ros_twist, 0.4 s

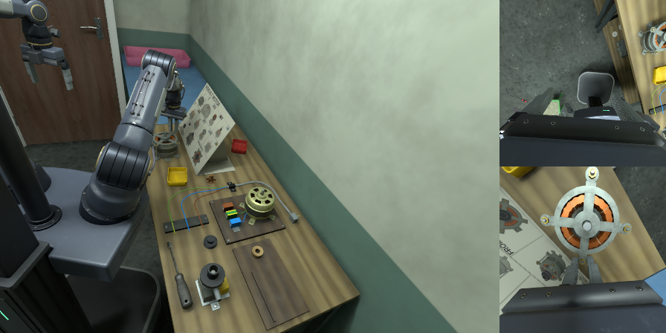R 617 -148 96, 0 -1 -100, 8 100 -1, 17. L 381 203 340, 0 0 -100, 0 -100 0, 110. Base. Camera -442 -504 780, 79 -4 -61, 9 -98 18

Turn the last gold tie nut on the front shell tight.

right_twist: {linear: {x: 0.000, y: 0.000, z: 0.000}, angular: {x: 0.00, y: 0.00, z: 0.00}}
right_gripper: {position: 0.000}
left_twist: {linear: {x: 0.000, y: 0.000, z: 0.000}, angular: {x: 0.00, y: 0.00, z: 0.00}}
left_gripper: {position: 0.110}
cmd_vel: {linear: {x: 0.000, y: 0.000}, angular: {z: 0.000}}
